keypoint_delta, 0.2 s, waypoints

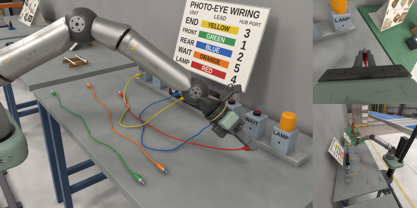R 269 475 701, 72 65 -25, 9 -44 -90, 14. Base. Camera 573, 0 44 90, 100 0 0

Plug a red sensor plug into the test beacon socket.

R517506503508490506511500532 B500500500
